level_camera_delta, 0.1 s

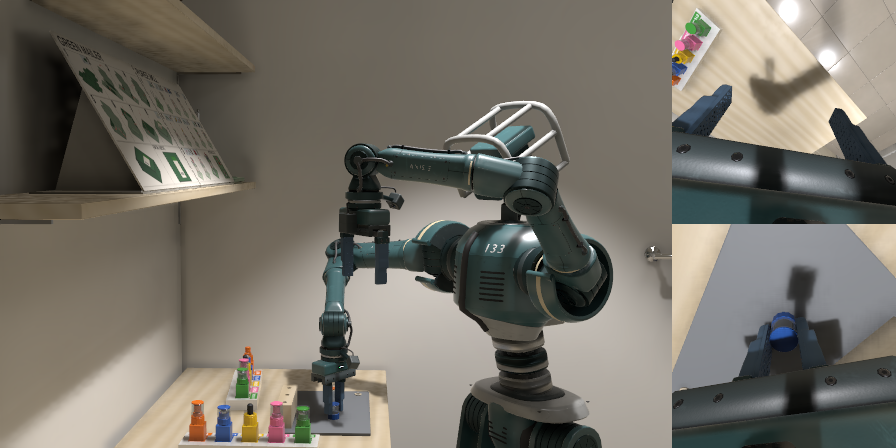R -5 590 1885, 0 100 1, -68 1 -73, 27. L 52 196 1434, 0 100 0, 48 0 -88, 110. Base. Camera 1485, 0 7 100, 100 0 0

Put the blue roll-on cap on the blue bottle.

R500499500500500500473 B500500500
